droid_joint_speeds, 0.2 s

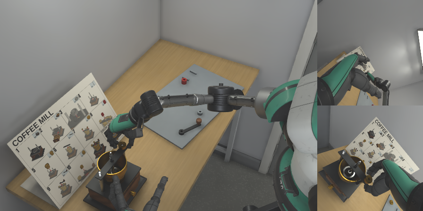R joints 56 41 -37 103 35 -92 44, 580 -230 193, -1 0 -100, 98 -19 -1, 31, tips 15 24 124, 24 70 125, 6 69 125, -9 40 64, -21 39 58. L joints 27 23 -5 121 79 -51 71, 498 56 396, -4 -98 17, -99 6 12, 96, tips 15 12 123, 21 -106 124, 4 -106 125, -13 -107 122, -28 -104 102. Torso joints 249. Base. Camera 448 534 1096, 1 -73 -69, -100 -1 0

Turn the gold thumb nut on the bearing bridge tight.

[-0.10, 0.28, 0.25, -0.27, 1.31, 0.80, -2.16, 0.68, 0.000, 0.000, 0.000, 0.000, 0.000, 0.000, 0.000, 0.000, 0.000, 0.001, -0.001, 0.009, 0.001, -0.007, 0.006, 0.00, 0.00, 0.00, 0.01, -0.01, 0.00, 0.01, 0.00, 0.000, 0.000, 0.000, 0.000, 0.000, 0.000, 0.000, 0.000, 0.000, 0.000, 0.000, 0.000, 0.000, 0.000, 0.000, 0.000, 0.000, 0.000, 0.00]
